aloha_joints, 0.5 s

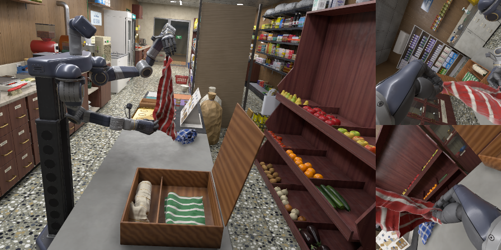R joints 77 -48 -62 119 36 -56 12, 466 0 251, 42 90 -11, 89 -44 -15, 0, tips 16 39 125, 21 51 126, 3 48 126, -13 47 122, -27 49 110. L joints 28 103 -25 52 113 -103 -56, 508 123 623, 27 -48 -84, 23 88 -43, 0, tips 12 -41 124, 20 -50 126, 5 -48 126, -12 -47 121, -28 -49 109. Torso joints 629. Base. Camera 584 -1406 745, 4 94 -33, 100 -2 8
[0.488, 1.793, -0.437, 0.908, 1.973, -1.795, -0.972, 0.00, 0.012, -0.041, 0.124, 0.020, -0.050, 0.126, 0.005, -0.048, 0.126, -0.012, -0.047, 0.121, -0.028, -0.049, 0.109, 1.347, -0.843, -1.076, 2.085, 0.621, -0.971, 0.202, 0.00, 0.016, 0.039, 0.125, 0.021, 0.051, 0.126, 0.003, 0.048, 0.126, -0.013, 0.047, 0.122, -0.027, 0.049, 0.110, 0.629, 0.000, 0.000, 0.000]

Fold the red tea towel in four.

[0.531, 1.665, -0.459, 1.073, 1.969, -1.738, -0.966, 0.00, 0.017, -0.061, 0.116, 0.019, -0.036, 0.120, 0.005, -0.041, 0.123, -0.012, -0.047, 0.121, -0.028, -0.049, 0.109, 1.526, -0.608, -1.136, 2.009, 0.782, -1.111, 0.182, 0.00, 0.018, 0.062, 0.115, 0.020, 0.037, 0.120, 0.005, 0.041, 0.123, -0.013, 0.047, 0.122, -0.027, 0.049, 0.109, 0.629, 0.000, 0.000, 0.000]
